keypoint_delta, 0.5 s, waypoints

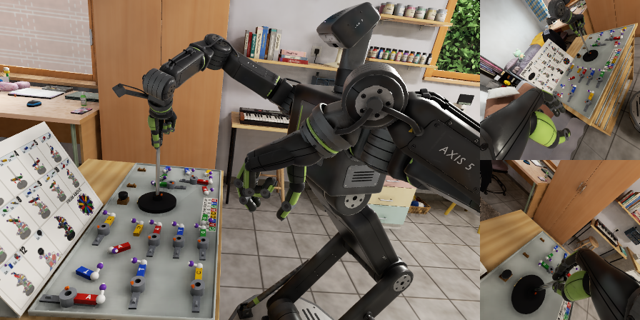R -220 325 878, 0 100 0, -15 0 99, 5, tips 14 37 125, 23 51 123, 7 62 125, -10 41 56, -22 41 51. L 71 237 411, 0 100 0, 89 1 -46, 31, tips 15 -24 125, 24 -70 126, 6 -70 125, -10 -40 66, -21 -39 59. Base. Camera 547, 4 37 93, 99 -11 0

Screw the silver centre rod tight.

R504501500538499510464499488t501491499i500514502m500503500r500499506l501498505 L500500501t500500500i501500500m500499500r500500500l499500499 B500500500
